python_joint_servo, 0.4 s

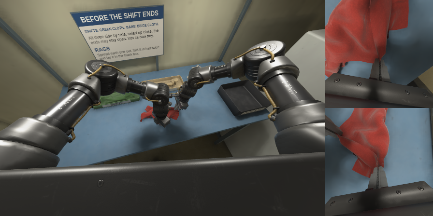R joints 88 20 -124 94 -42 -4 61, 522 -119 33, 6 23 -97, 98 19 10, 2. L joints 80 -5 -114 92 -68 -12 135, 415 -12 17, 2 0 -100, -79 -61 -1, 3. Torso joints 837. Base. Head -3 57. Camera 120 -4 670, 54 -3 -84, -5 -100 0
right.servo_j([1.535, 0.342, -2.157, 1.637, -0.740, -0.063, 1.063])
right.gripper.move(0.002)
left.servo_j([1.393, -0.079, -1.984, 1.609, -1.178, -0.209, 2.348])
left.gripper.move(0.003)
torso.move(0.837)
base.move(0.000, 0.000, 0.000)
head.move(-0.051, 1.001)

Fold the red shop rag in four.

right.gripper.move(0.000)
left.servo_j([1.435, -0.002, -1.947, 1.731, -1.160, -0.215, 2.297])
left.gripper.move(0.002)
